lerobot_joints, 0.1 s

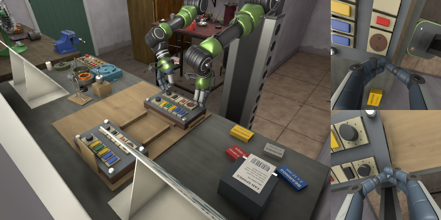R joints -6 15 66 40 -74 95, 557 -102 67, 0 0 -100, -14 -99 0, 0, tips 0 -6 141, 12 4 144, -12 12 146. L joints -10 34 36 13 -108 20, 552 110 67, 0 0 -100, -99 -16 0, 0, tips 0 8 142, 12 -7 144, -12 -10 146. Torso joints 841. Base. Camera 1167 508 558, -57 -58 -59, -70 72 -3
{"right_j1.pos": -6.1, "right_j2.pos": 15.0, "right_j3.pos": 66.2, "right_j4.pos": 40.3, "right_j5.pos": -74.0, "right_j6.pos": 94.9, "right_grip.pos": 0, "right_thumb_x.pos": 0.0, "right_thumb_y.pos": -5.8, "right_thumb_z.pos": 141.2, "right_index_x.pos": 11.5, "right_index_y.pos": 3.8, "right_index_z.pos": 143.8, "right_middle_x.pos": -11.5, "right_middle_y.pos": 11.5, "right_middle_z.pos": 146.1, "left_j1.pos": -10.4, "left_j2.pos": 33.8, "left_j3.pos": 36.4, "left_j4.pos": 13.4, "left_j5.pos": -108.1, "left_j6.pos": 19.6, "left_grip.pos": 0, "left_thumb_x.pos": 0.0, "left_thumb_y.pos": 7.5, "left_thumb_z.pos": 141.7, "left_index_x.pos": 11.5, "left_index_y.pos": -6.9, "left_index_z.pos": 144.4, "left_middle_x.pos": -11.5, "left_middle_y.pos": -9.8, "left_middle_z.pos": 145.6, "t1.pos": 840.6, "forward.pos": 0.0, "left.pos": 0.0, "turn_left.pos": 0.0}

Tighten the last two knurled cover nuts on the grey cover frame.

{"right_j1.pos": -6.0, "right_j2.pos": 14.1, "right_j3.pos": 68.3, "right_j4.pos": 40.1, "right_j5.pos": -74.7, "right_j6.pos": 96.0, "right_grip.pos": 13, "right_thumb_x.pos": 0.0, "right_thumb_y.pos": -18.8, "right_thumb_z.pos": 146.2, "right_index_x.pos": 11.5, "right_index_y.pos": 17.8, "right_index_z.pos": 146.8, "right_middle_x.pos": -11.5, "right_middle_y.pos": 16.5, "right_middle_z.pos": 147.1, "left_j1.pos": -10.3, "left_j2.pos": 32.7, "left_j3.pos": 39.4, "left_j4.pos": 13.2, "left_j5.pos": -109.8, "left_j6.pos": 19.7, "left_grip.pos": 13, "left_thumb_x.pos": 0.0, "left_thumb_y.pos": 18.5, "left_thumb_z.pos": 145.7, "left_index_x.pos": 11.5, "left_index_y.pos": -16.9, "left_index_z.pos": 146.4, "left_middle_x.pos": -11.5, "left_middle_y.pos": -16.8, "left_middle_z.pos": 146.6, "t1.pos": 840.6, "forward.pos": 0.2, "left.pos": 0.0, "turn_left.pos": 0.0}
